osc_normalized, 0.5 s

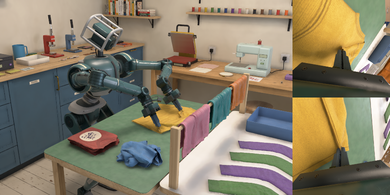R 562 -135 814, 59 -10 -80, 79 -16 59, 2. L 548 166 814, 58 16 -80, 76 24 60, 2. Base. Camera 1361 -1491 1534, -51 79 -33, 84 55 0

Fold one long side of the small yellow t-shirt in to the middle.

[0.000, 0.000, 0.000, -0.005, -0.004, 0.000, 0.99, -0.005, 0.000, -0.008, 0.007, -0.007, -0.001, 0.97, 0.000, 0.000, 0.000]
